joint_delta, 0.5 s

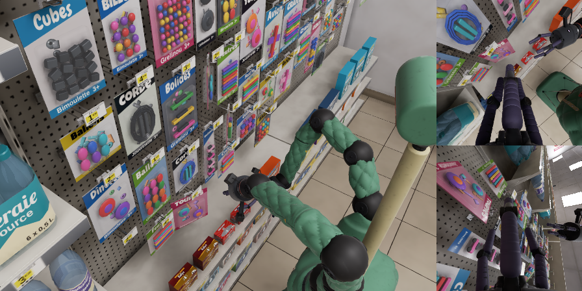R joints 17 36 27 109 95 77 0, 495 -21 312, 40 91 10, -91 40 0, 71. L joints -19 -12 5 127 -24 28 5, 455 104 520, 58 -28 -76, -43 -90 0, 24. Torso joints 114. Camera -15 834 1557, 42 -59 -69, -81 -58 0

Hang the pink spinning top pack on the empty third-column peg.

done
